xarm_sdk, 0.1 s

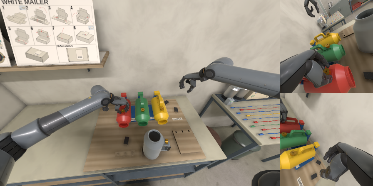R 590 -345 335, 0 1 -100, 91 42 0, 32, tips 17 23 124, 26 71 124, 6 71 125, -13 40 67. L 555 75 195, -1 1 -100, -40 92 1, 24, tips 17 -27 123, 25 -67 125, 6 -67 125, -13 -40 65. Base. Head -5 41. Camera 133 -7 723, 75 -6 -66, -9 -100 0
right.set_servo_cartesian([590.1, -344.7, 334.8, 180.0, -0.4, 115.0])
right.set_gripper_position(281)
right.move_thumb(17.3, 22.6, 123.6)
right.move_index(25.7, 70.9, 124.3)
right.move_middle(5.6, 70.8, 124.6)
right.move_ring(-13.1, 40.3, 66.5)
left.set_servo_cartesian([554.9, 74.8, 195.1, 179.4, -0.2, -156.4])
left.set_gripper_position(210)
left.move_thumb(17.5, -27.0, 123.0)
left.move_index(25.4, -67.2, 124.6)
left.move_middle(5.6, -67.2, 124.8)
left.move_ring(-13.1, -40.1, 64.9)
base.move(0.0, 0.0, 0.0)
head.move(-4.9, 41.3)

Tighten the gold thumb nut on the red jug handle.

right.set_servo_cartesian([590.7, -344.8, 335.0, 180.0, -0.3, 114.9])
right.set_gripper_position(280)
right.move_thumb(17.9, 22.3, 123.1)
right.move_index(25.5, 70.7, 124.3)
right.move_middle(5.6, 70.7, 124.5)
right.move_ring(-13.2, 40.3, 66.6)
left.set_servo_cartesian([555.8, 74.8, 195.8, 179.8, 0.1, -148.3])
left.set_gripper_position(155)
left.move_thumb(17.0, -30.1, 123.9)
left.move_index(25.4, -64.2, 125.0)
left.move_middle(5.6, -63.3, 124.8)
left.move_ring(-13.2, -40.3, 66.9)
head.move(-4.8, 41.3)
